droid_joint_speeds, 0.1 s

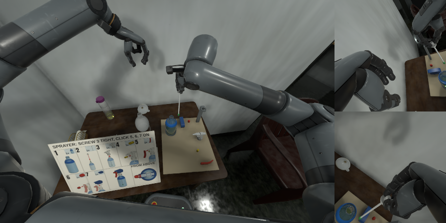R joints 66 47 -51 121 53 -90 64, 549 -12 363, -1 0 -100, 97 25 -1, 0, tips 16 37 123, 24 57 125, 6 49 122, -14 43 57. L joints 77 76 -50 103 105 -71 -3, 601 181 457, 1 0 -100, -64 77 -1, 30, tips 16 -24 123, 26 -69 124, 6 -70 124, -13 -40 66. Torso joints 699. Base. Head 6 49. Camera 128 8 681, 66 7 -75, 10 -100 0

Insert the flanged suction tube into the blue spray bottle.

[0.10, -0.28, -0.16, -0.02, -0.13, -0.12, 0.24, 1.00, 0.000, 0.000, 0.000, 0.000, 0.000, 0.000, 0.000, 0.000, 0.000, 0.000, 0.000, 0.000, 0.01, -0.01, 0.00, 0.00, -0.01, 0.00, 0.01, 0.69, 0.000, 0.000, 0.000, 0.000, 0.000, 0.000, 0.000, 0.000, 0.000, 0.000, 0.000, 0.000, 0.000, 0.000, 0.000, 0.00, 0.00, 0.00]
